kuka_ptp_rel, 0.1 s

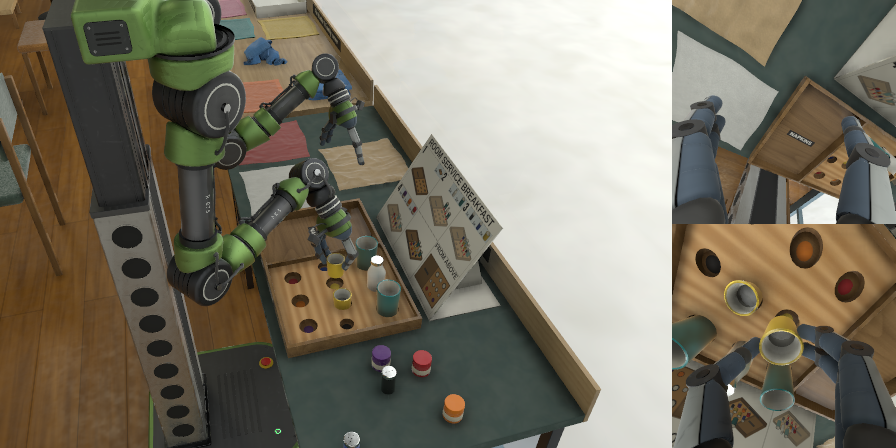R joints -38 -16 123 -41 -100 -104, 341 -108 109, 0 -1 -100, -67 74 -1, 38, tips 0 -32 145, 12 22 147, -12 23 147. L joints 16 -1 123 40 -106 121, 447 252 192, 0 0 -100, 50 -87 0, 126, tips 0 75 145, 12 -74 147, -12 -74 147. Torso joints 701. Base. Camera 101 -1199 1135, 17 76 -63, 97 -22 -1

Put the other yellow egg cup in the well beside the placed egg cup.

R: PTP_REL {A1 -0.10, A2 -0.01, A3 -0.80, A4 0.06, A5 0.54, A6 0.60}
R: GRIP(23.0)
